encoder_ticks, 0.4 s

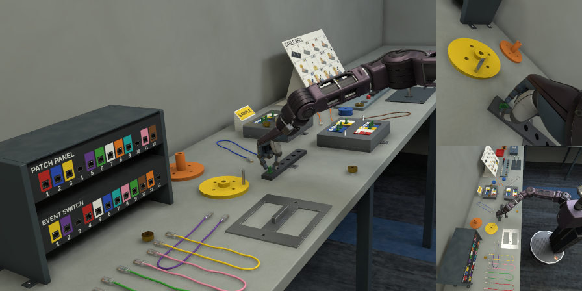R joints 87 29 -104 64 62 -51 59, 674 -174 33, -1 0 -100, 99 -16 -1, 7, tips 12 25 104, 13 52 106, 5 37 62, -8 34 56, -18 32 50. Torso joints 641. Base. Camera 260 1039 529, 40 -86 -32, -91 -40 -8
3035,2381,865,2775,2759,1466,2720,7,12,25,104,13,52,106,5,37,62,-8,34,56,-18,32,50,641,0,0,2048

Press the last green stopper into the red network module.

3027,2379,865,2768,2754,1472,2722,0,13,32,104,14,43,105,5,37,62,-8,33,56,-18,33,50,641,0,0,2048
